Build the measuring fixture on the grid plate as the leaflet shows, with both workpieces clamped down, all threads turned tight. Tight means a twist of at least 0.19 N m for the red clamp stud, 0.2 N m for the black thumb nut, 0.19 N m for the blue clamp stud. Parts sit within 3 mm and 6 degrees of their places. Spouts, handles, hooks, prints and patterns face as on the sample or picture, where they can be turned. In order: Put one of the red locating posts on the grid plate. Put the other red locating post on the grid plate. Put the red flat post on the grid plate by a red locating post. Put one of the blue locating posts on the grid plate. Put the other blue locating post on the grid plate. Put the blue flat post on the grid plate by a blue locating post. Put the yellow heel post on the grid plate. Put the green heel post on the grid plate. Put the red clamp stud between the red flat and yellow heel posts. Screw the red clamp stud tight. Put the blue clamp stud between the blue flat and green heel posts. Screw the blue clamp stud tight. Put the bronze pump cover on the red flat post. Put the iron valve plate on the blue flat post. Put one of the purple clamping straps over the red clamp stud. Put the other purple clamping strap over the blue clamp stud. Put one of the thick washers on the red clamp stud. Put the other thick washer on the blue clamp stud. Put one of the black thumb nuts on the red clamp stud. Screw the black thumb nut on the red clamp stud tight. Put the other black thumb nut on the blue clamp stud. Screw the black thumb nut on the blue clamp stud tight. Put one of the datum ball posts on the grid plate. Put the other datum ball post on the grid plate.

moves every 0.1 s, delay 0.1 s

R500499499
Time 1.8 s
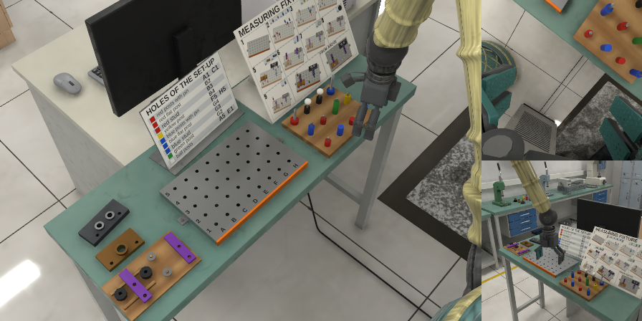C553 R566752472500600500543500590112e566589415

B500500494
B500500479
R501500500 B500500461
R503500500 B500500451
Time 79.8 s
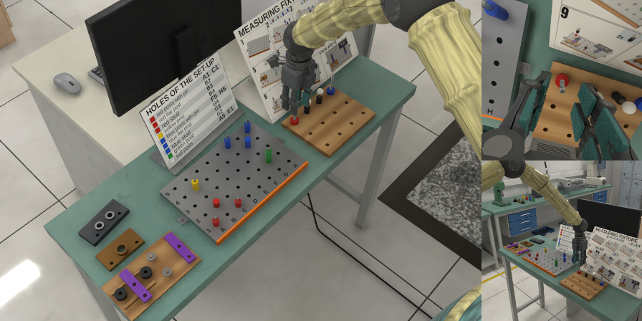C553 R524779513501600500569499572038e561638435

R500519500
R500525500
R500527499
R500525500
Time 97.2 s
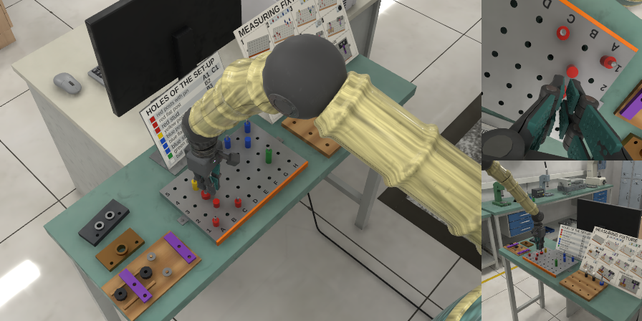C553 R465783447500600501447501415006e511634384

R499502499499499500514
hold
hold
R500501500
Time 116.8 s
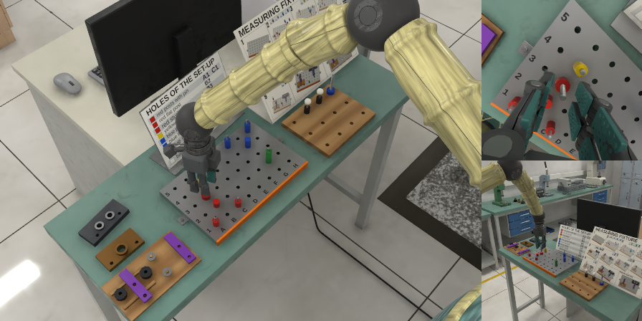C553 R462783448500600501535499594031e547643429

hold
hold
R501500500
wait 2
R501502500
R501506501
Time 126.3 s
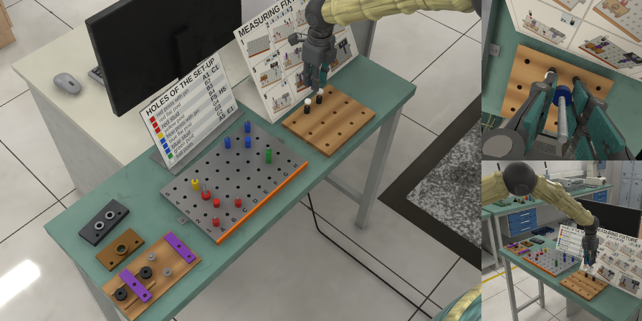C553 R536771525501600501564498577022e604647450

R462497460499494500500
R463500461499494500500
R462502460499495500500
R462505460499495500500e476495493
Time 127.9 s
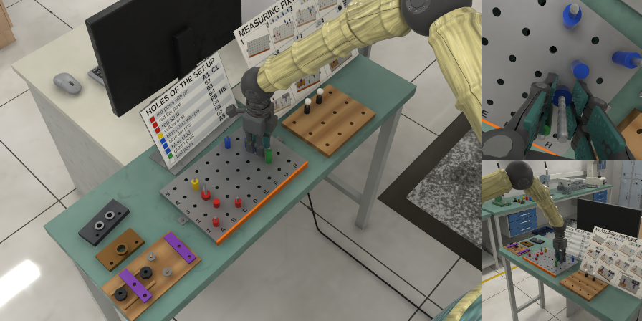C553 R498791484501600501547499588022e573649444

R499504499
R500505499500501500500
R500505500
R500504500
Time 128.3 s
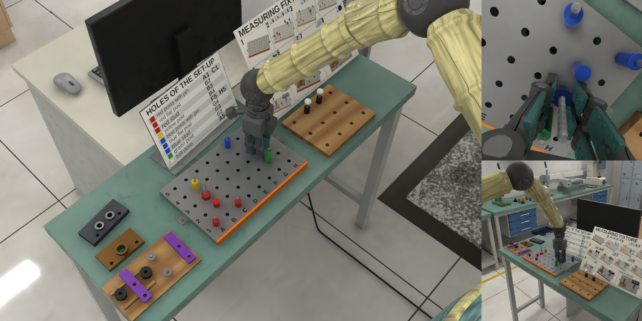C553 R498792484501600501548499588022e572650444

R500502500500504500500
R499501500500523500500e492496495
R499500499500543500500
R499500499500546500500
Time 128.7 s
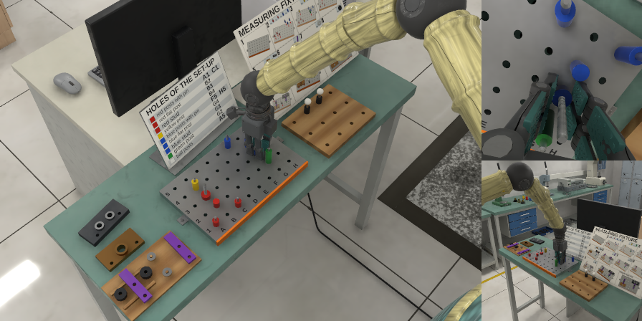C553 R498794484501600501561499579022e570650444

R499500499500538500500e485493491
R499500500500521500500
R499500500500507500500
hold
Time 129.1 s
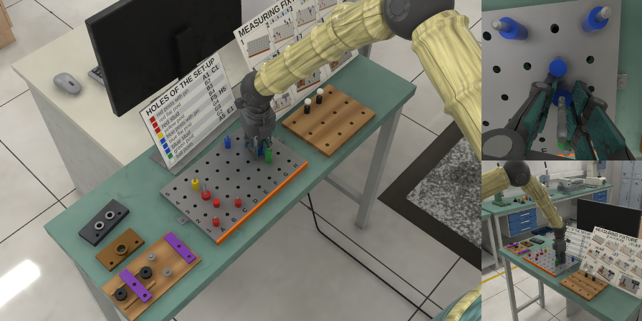C553 R498794484501600501593499537022e564647440

hold
R499500500500500500510
R499500500500500500509
hold
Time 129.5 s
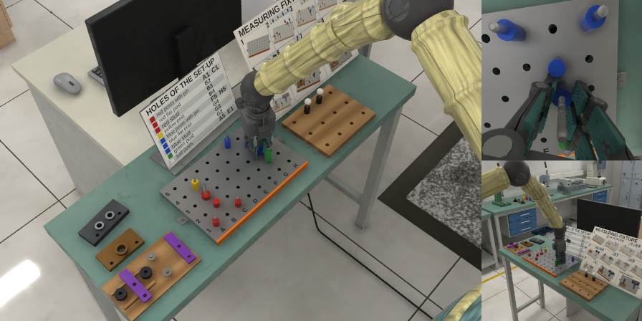C553 R497794484501600501593499536027e564647440

R500500499
R500493499500494500500
R500481500500485500500
R501470500500475500500
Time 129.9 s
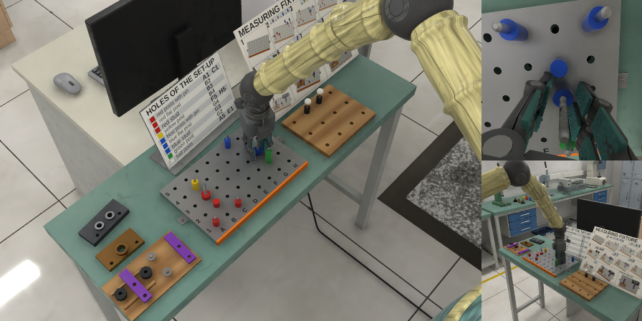C553 R497793484501600501592499539031e564646440

R501465499500466500500
R499472499500457500489
R497487501500450500500e525508512
R495499501500446500500e522518515
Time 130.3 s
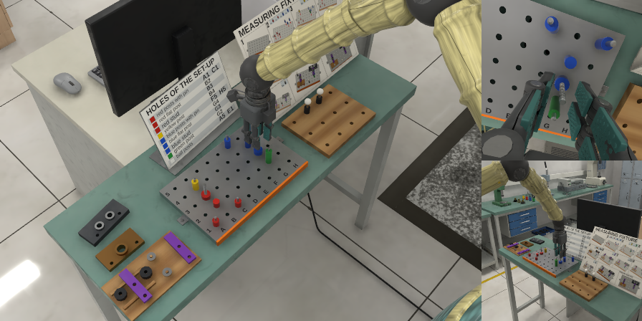C553 R497780484501600501562499578027e574640441

R495502500500445500500e518519513
R496499497500445500500e516516511
R497499493500446500500e515514509
R498499493500445500500e515513508
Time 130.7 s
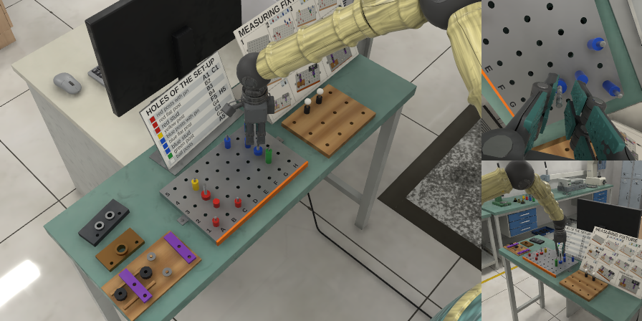C553 R496780484501600501484500599020e582648447

R501500494500445500500e518513508
R504500496500446500500e518513508
R506500497500446500500e517512507
R505499498500446500500e517513507
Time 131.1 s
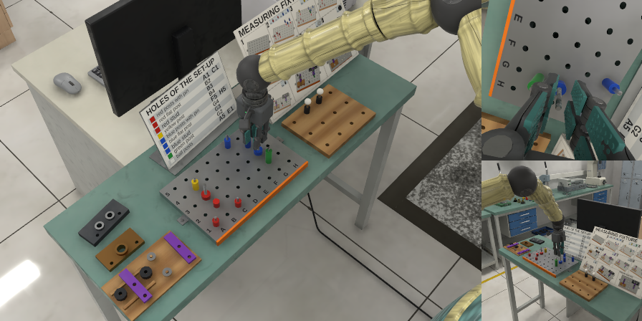C553 R496780481501600501416501554020e590653450

R505499498500447500500e516512506
R506500500500448500500e515511505
R506501501500448500500e514512505
R505500502500451500500e512513505
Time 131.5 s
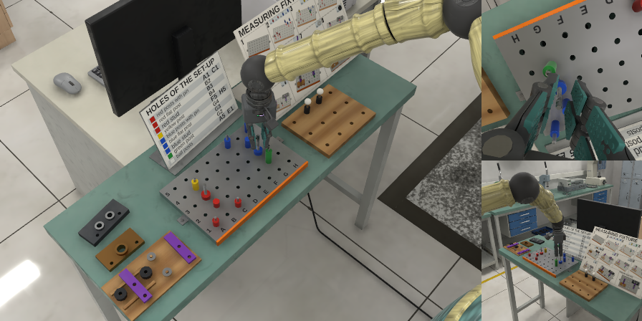C553 R498779481501600500403501476020e597658453

R503499502500458500500
R502500502500469500480
R501500500500484500500
R500499499500495500500
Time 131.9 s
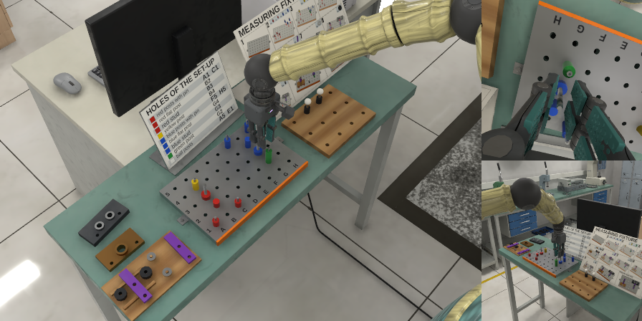C553 R500780482501600500436501423018e601662454

R500499500
hold
hold
R497500497500523500500e479474491
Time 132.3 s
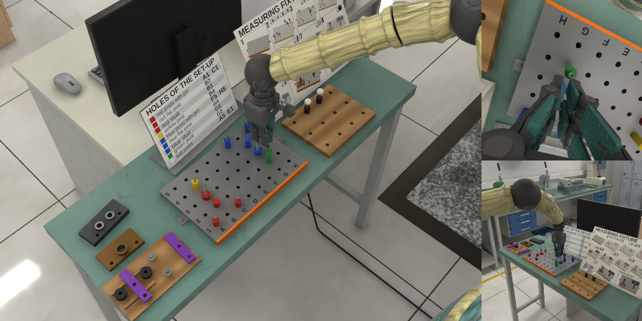C553 R500780482501600500439500421006e601663454

R496500496500546500500e468462486
R494499496501553499500e473473488
R494500497500553499500e479482490
R494500499500554500500e480484490
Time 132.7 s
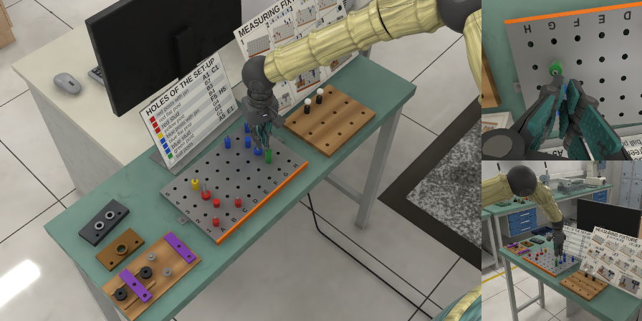C553 R499780481501600501404501473006e592652450

R494500500500555500500
R494500501500556500500
R494500502500556500500
R495500504501556500500e476487488
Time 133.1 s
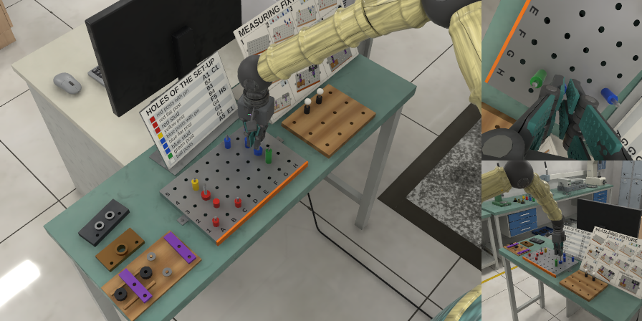C553 R496780481501600500416501554006e582646446

R496500504501556500500e476488487
R497501505500556500500e476488486
R499501505500555499500e475490486
R500501505500555499500e475490485
